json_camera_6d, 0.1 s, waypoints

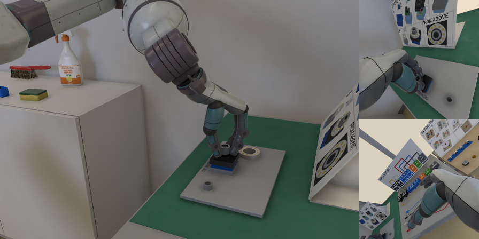R -277 96 123, 66 6 74, 57 59 -56, 119, tips 21 -14 152, 30 130 154, 6 130 155. L 104 64 760, 3 92 38, -89 20 -41, 15, tips 22 -39 153, 33 -73 154, 8 -75 154. Camera 406, -4 -93 -37
{"right": {"position": [-0.277, 0.096, 0.123], "rotation": [0.477, -0.803, -0.358, 0.575, 0.593, -0.564], "gripper": 0.119, "thumb": [0.021, -0.014, 0.152], "index": [0.030, 0.130, 0.154], "middle": [0.006, 0.130, 0.155]}, "left": {"position": [0.104, 0.064, 0.760], "rotation": [0.454, 0.326, -0.829, -0.890, 0.198, -0.410], "gripper": 0.015, "thumb": [0.022, -0.039, 0.153], "index": [0.033, -0.073, 0.154], "middle": [0.008, -0.075, 0.154]}}

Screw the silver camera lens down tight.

{"right": {"position": [-0.277, 0.096, 0.123], "rotation": [0.479, -0.802, -0.357, 0.573, 0.594, -0.565], "gripper": 0.119, "thumb": [0.021, -0.014, 0.152], "index": [0.030, 0.130, 0.154], "middle": [0.006, 0.130, 0.155]}, "left": {"position": [0.104, 0.066, 0.761], "rotation": [-0.179, 0.366, -0.913, -0.983, -0.033, 0.179], "gripper": 0.001, "thumb": [0.022, -0.050, 0.150], "index": [0.033, -0.067, 0.153], "middle": [0.008, -0.072, 0.153]}}
